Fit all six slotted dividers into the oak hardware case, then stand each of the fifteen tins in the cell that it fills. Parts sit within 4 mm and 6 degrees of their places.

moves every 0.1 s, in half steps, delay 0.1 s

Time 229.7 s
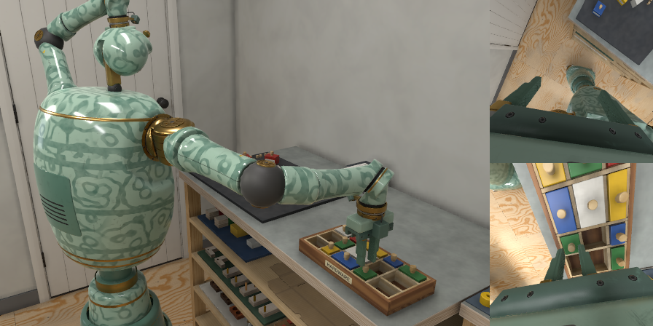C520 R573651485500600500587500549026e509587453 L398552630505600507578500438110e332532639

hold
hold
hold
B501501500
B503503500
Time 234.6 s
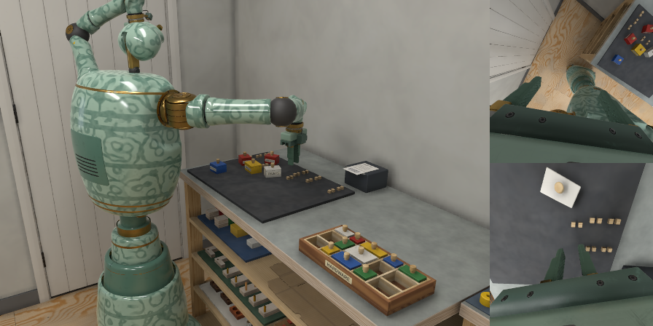C520 R542648656499600499564501577026e528581587 L393552713505600507578500437110e326532721

R465500617501486499500
R460498619501486499500e491498615
R459498618501486499500e481498611
R462498615503486500500e473502609
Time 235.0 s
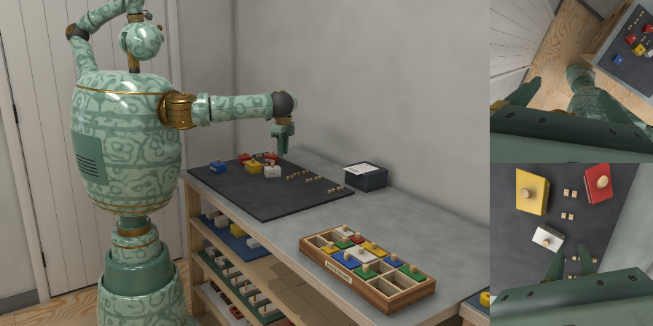C520 R533648682500600499556501583026e526581612 L393552713505600507578500437110e326532721

R466500605503488500500
R471504587501490499500
R478508564501492499500
R487510540501494499500
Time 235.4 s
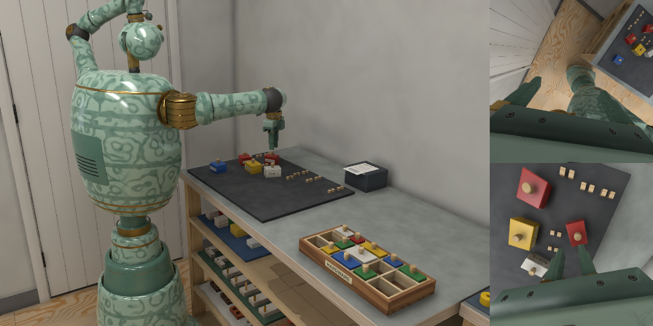C520 R526650703500600499548501587026e518583632 L392553713505600507578500437110e326532721

R496506519
R499502504
hold
hold
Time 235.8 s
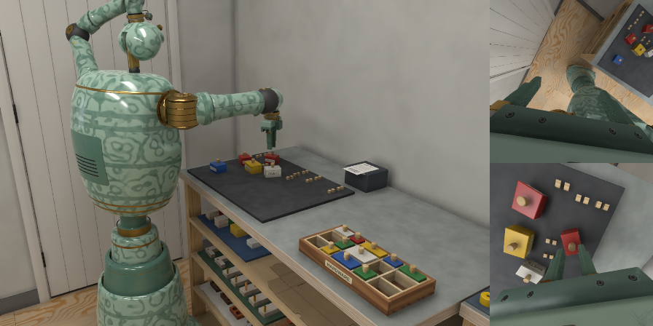C520 R526651705500600500548500588026e517584634 L393552713505600507578500437110e326532721

R501498499
hold
R501498499
R503498497
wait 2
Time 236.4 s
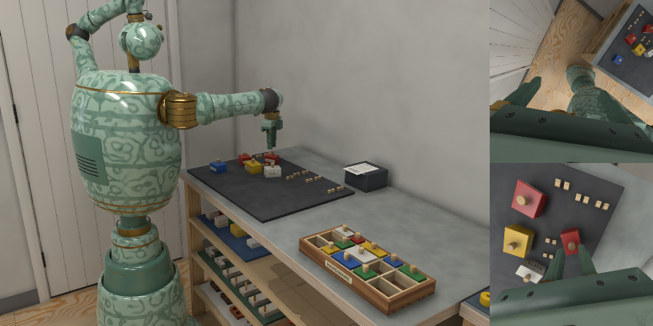C520 R526650704500600500548500588026e517584634 L393552713506600507578500437110e326532721

hold
R499510501
R499522501500502500500
R499530501
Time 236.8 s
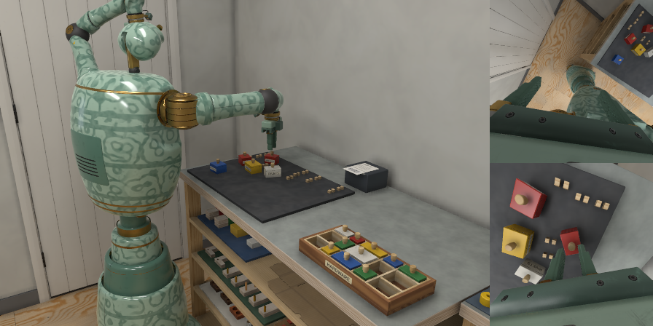C520 R526653704500600500548500588026e517586634 L392552713506600507578500437110e326532721

R500530500
R501522499
R500510500
hold
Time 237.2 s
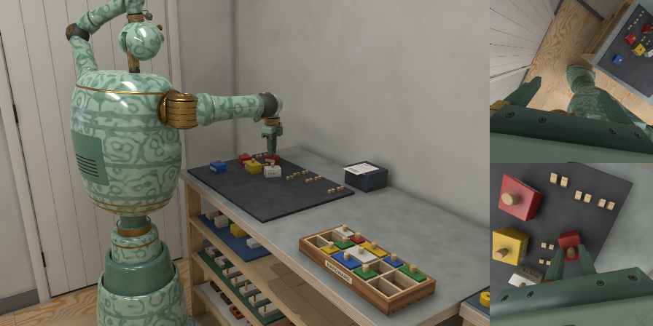C520 R526658705500600500549500587026e516588635 L393552713506600507578500437110e326532721

R499500499
R499500499500500500474
hold
hold
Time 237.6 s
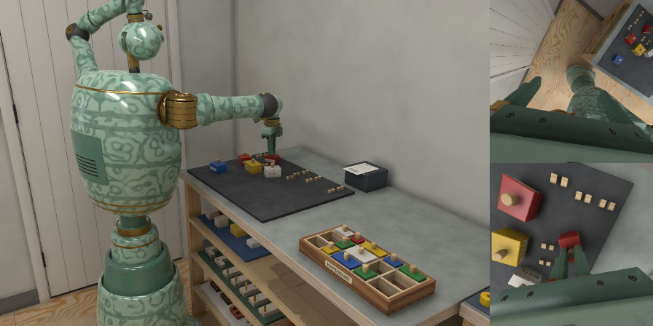C520 R526658705500600500549500587013e516589635 L393552713506600507578500437110e326532721

hold
R500496500
R500486500
R500470500
R499448499
R501432499
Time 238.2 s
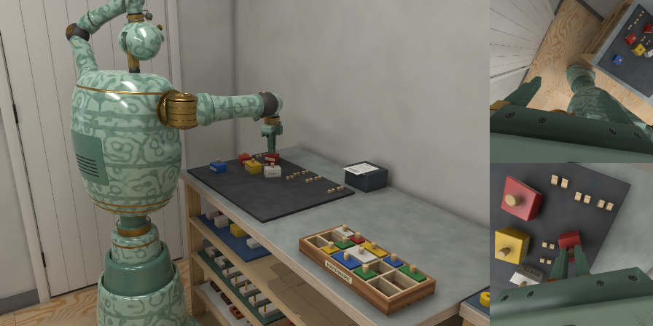C520 R526654705500600500549500587013e517585634 L393552713505600507578500437110e326532721

R500438500e501464496
R499452499e500468500
R499474499
hold
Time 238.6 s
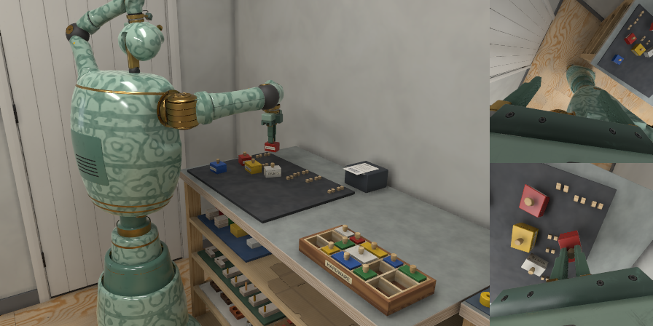C520 R526642705500600500549500587013e517579634 L393552713506600507578500437110e326532721

hold
hold
R500498500
B496499500
B485494501
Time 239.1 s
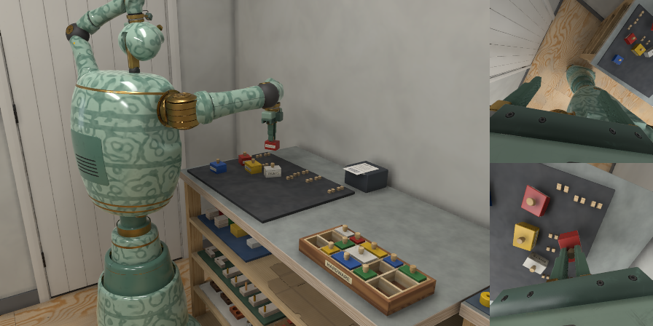C520 R526642704500600500549500587013e517579633 L392553712505600507578500437110e326532721

B471489503
B462485505
B461485504
B467488503
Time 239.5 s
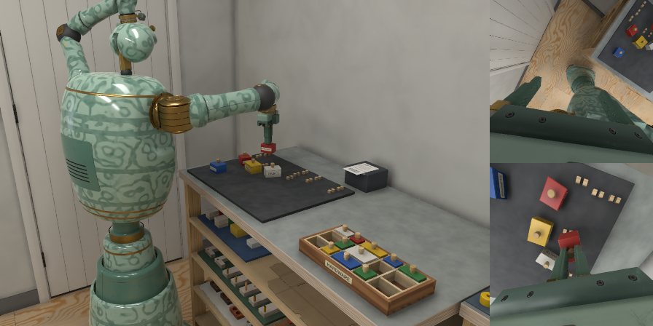C520 R520641690500600500548500588013e512579619 L386552696506600508578500438110e320532705

B481493502
hold
hold
hold
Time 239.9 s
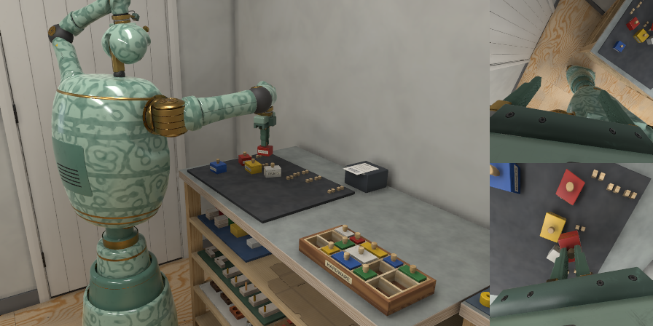C520 R518642686500600500547500588013e510579615 L385553693505600507579500438110e318532700

hold
hold
hold
hold
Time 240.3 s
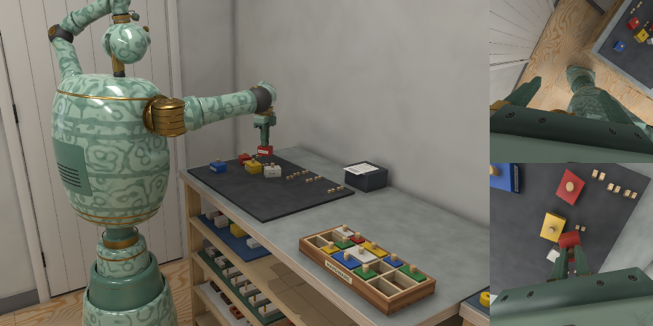C520 R518641686500600500547500588013e510579615 L384552692505600507579500438110e318532700

R512490476500502500500
R525482447500506500500
R541484418500508500500
R549492398500510500500
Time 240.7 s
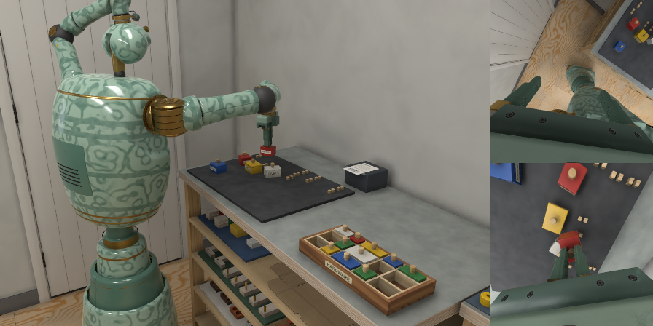C520 R523639676501600500550499586013e515577605 L384552692505600507579500438110e318532700

R550498388499512501500
R548498384499512501500
R545498381499512501500
R544498380499512501500e507498389
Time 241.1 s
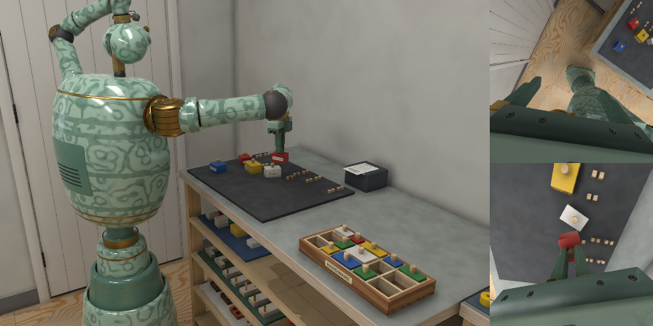C520 R534639651500600501558499582013e521578580 L384552692505600507579500438110e318532700

R539498378499512501500e499498392
R537498378499512501500
R534500376497512500500
R531500376497512500500
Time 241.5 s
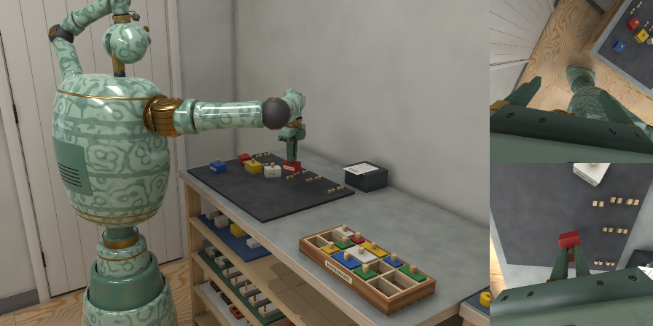C520 R542639624500600500565500576013e519579556 L384552692505600507579500438110e318532700

R528498376500512500500
R525498373500512500500
R521498372499512501500
R518498375499510501500
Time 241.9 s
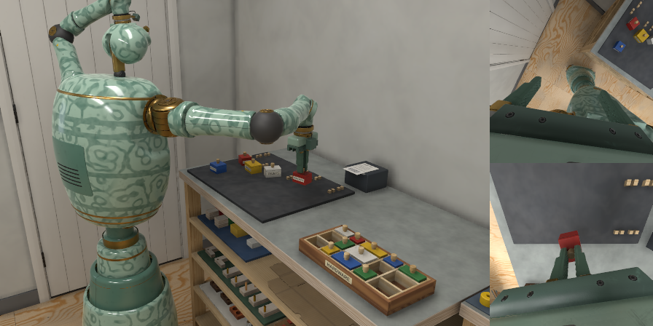C520 R547639597500600501572499570013e511582535 L384552692505600507579500438110e318532700

R515500372497512500500
R512500372497512500500
R508498371499512501500e443522438
R505498371500512500500e441524446
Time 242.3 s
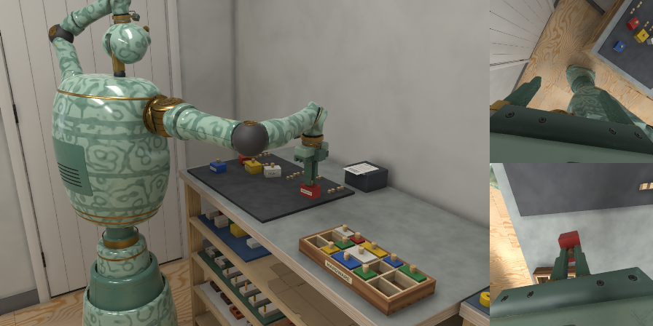C520 R550639570500600500577500563013e499586519 L384552692505600507579500438110e318532700

R504500372499512499500e443520450
R500500374497512500500e446518458
R495500373499512501500e446520464
R493504376499512501500e452516469
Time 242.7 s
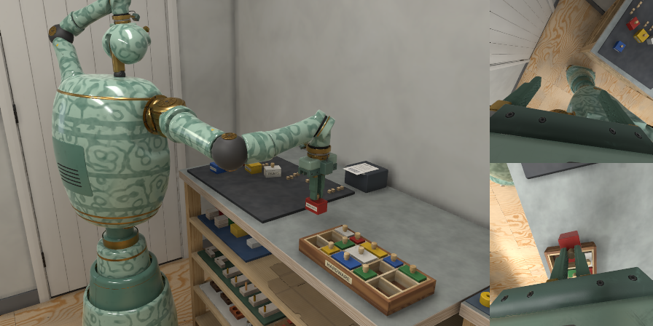C520 R550639542500600500583500556013e487591509 L384552692505600507579500438110e318532700

R493516393500510500500e462516479
R493528414499508499500e468518484
R495534452e480520492
R498534485e493516499
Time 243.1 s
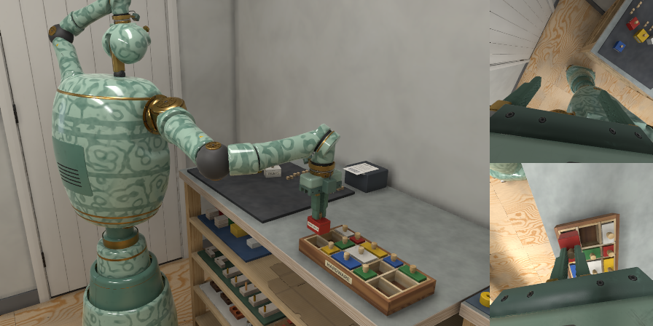C520 R549645524500600501586500551013e480595506 L384552692505600507579500438110e318532700

R500522497e497508500
Re501506501
R499500501
hold
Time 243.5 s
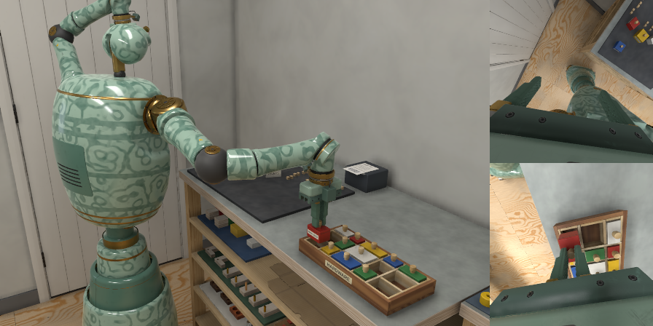C520 R549648524500600500586500551013e480597506 L384552692505600507579500438110e318532700

hold
R500502500501500501500
R500508500503502500500
R500510500503502500500
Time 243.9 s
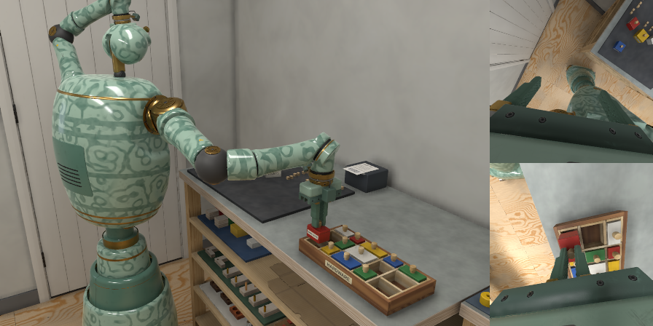C520 R549649524500600501586499551013e480597506 L384552692505600507579500438110e318532700

R500510500503502500500
R500510500
R500510500
R500510500
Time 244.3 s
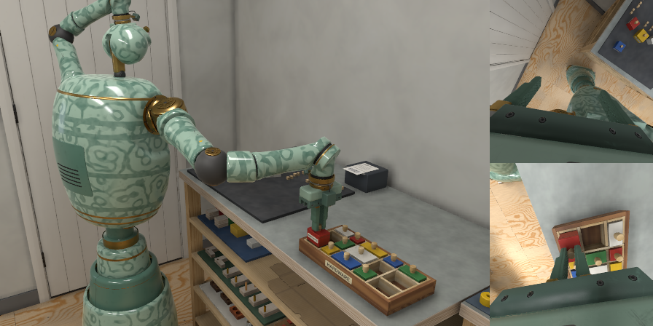C520 R549652524500600503587499550013e480598506 L384552692505600507579500438110e318532700

R499510499
R499510499
R500508500
R500508500
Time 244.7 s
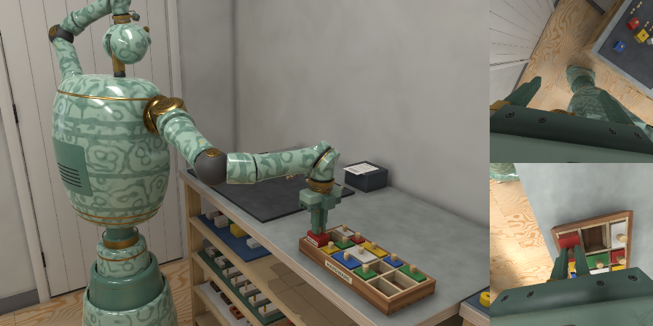C520 R549654524500600502587499550013e479598506 L384552692505600507579500438110e318532700

R500510500
R499510499
R499510499
R500510500
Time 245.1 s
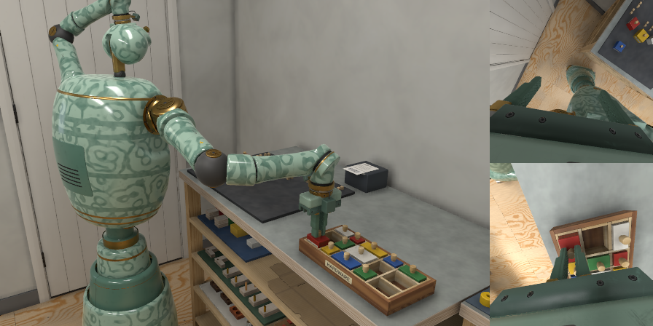C520 R549656524500600502587499550013e479599506 L384552692505600507579500438110e318532700

R500510500
R500508500
R499504499
R499502499500500500512
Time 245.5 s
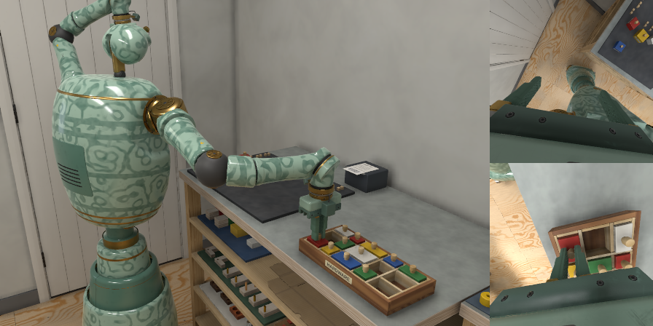C520 R549658524500600503587499550013e479600506 L384552692505600507579500438110e318532700

hold
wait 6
R497500500
hold
hold
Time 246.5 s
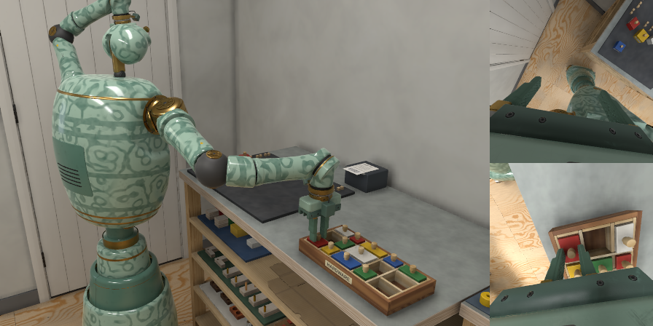C520 R549658524500600503587499550025e479600506 L384552692505600507579500438110e318532700

R500500500
hold
R500496500500500500503
R500474503e500498500
R502450513e507490501
R510452551
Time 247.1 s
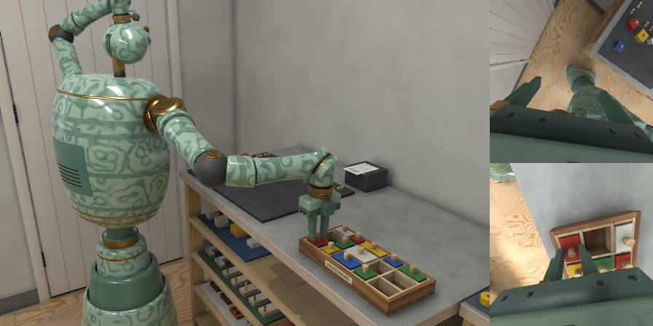C520 R549655524500600503587499550028e480599506 L384552692505600507579500438110e318532700

R519468591500498500500
R520484614
R516496624500498500500e556480536
R507500624499498499500e555486540
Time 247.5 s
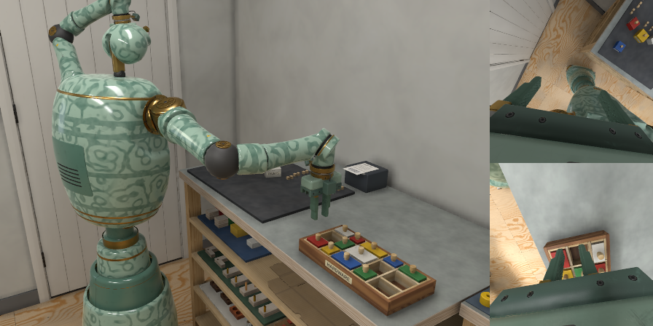C520 R553649548500600502586499551028e490593512 L384552692505600507579500438110e318532700

R502498624
R496498625501498499500
R489500624503496500500
R482500622
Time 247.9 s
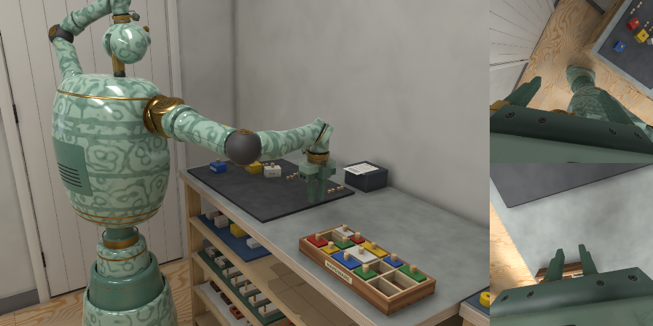C520 R552649572500600501585499552028e503587523 L384552692505600508579500438110e318532700

R476500623500498500500
R468498623500498500500
R462498620501498499500
R458500616501498499500e540474578
